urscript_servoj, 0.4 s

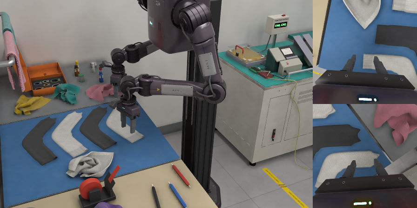R joints -40 7 -9 127 22 -83 26, 254 -228 874, 5 -4 -100, -60 -80 0, 55. L joints -16 15 -33 115 15 -91 39, 320 105 873, 6 3 -100, 30 -96 -1, 54. Torso joints 868. Base. Camera 734 1334 1744, -36 -79 -50, -91 41 -1
servoj([-0.7056, 0.1295, -0.1501, 2.2113, 0.3913, -1.4432, 0.4485]) # right
rq_move(128) # right
servoj([-0.2834, 0.2683, -0.5742, 2.0035, 0.2545, -1.5827, 0.6723]) # left
rq_move(129) # left
set_torso([0.868])
set_base([0.000, 0.000, 0.0000])

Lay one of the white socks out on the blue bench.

servoj([-0.7278, -0.0313, -0.0571, 2.0978, 0.3248, -1.3607, 0.3513]) # right
servoj([-0.2835, 0.2089, -0.6580, 1.8658, 0.2666, -1.5055, 0.7214]) # left
